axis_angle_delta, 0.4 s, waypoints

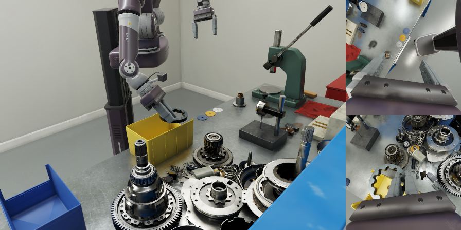R 185 -537 188, 63 -15 -77, -22 -98 1, 15. L 343 5 390, 5 -33 -94, -89 41 -19, 94. Camera 238 -1341 597, -5 89 -44, 100 4 -4

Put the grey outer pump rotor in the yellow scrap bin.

right position: -1.5 6.0 -1.9; rotation: 0.26 0.93 0.27 5.1; gripper: 0.0
left position: 0.0 0.0 0.0; rotation: -0.93 -0.36 0.02 0.1
